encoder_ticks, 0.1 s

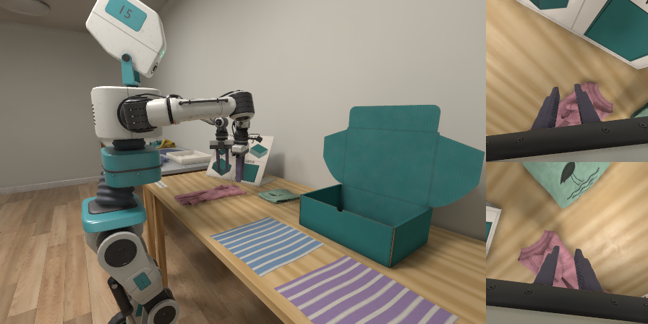R joints 96 19 -108 82 -79 73 109, 503 -64 94, -2 6 -100, -75 -66 -3, 32. L joints 103 26 -118 84 -72 67 107, 516 131 92, -2 -7 -100, 82 -57 2, 32. Torso joints 373. Base. Camera -98 -1043 405, 52 83 -20, 84 -54 0
3144,2266,821,2982,1150,2874,3286,32,3217,2340,703,2999,1230,2810,3260,32,373,0,0,2048

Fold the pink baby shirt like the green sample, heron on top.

3127,2246,823,2927,1167,2876,3333,32,3194,2306,708,2944,1252,2813,3313,32,373,0,0,2048
